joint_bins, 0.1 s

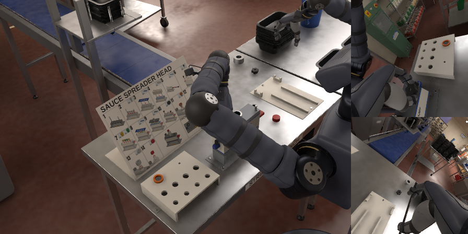R joints 125 76 -88 114 88 -92 42, 461 -359 245, 0 1 -100, 100 -8 0, 71, tips 15 4 125, 24 90 125, 6 90 126, -10 40 66, -21 39 60. L joints 127 20 -114 94 132 -115 -168, 427 147 165, -1 -1 -100, 62 -78 0, 25, tips 15 -27 124, 24 -66 125, 7 -67 125, -11 -43 56, -22 -42 51. Torso joints 624. Base. Camera -195 908 1070, 55 -51 -66, -73 -68 -9

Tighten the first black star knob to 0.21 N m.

128 128 128 128 128 128 128 188 128 128 128 128 128 128 128 128 128 128 128 128 128 128 128 128 128 128 128 128 128 128 32 128 137 130 129 124 128 128 123 130 128 128 128 128 128 128 128 128 128 128
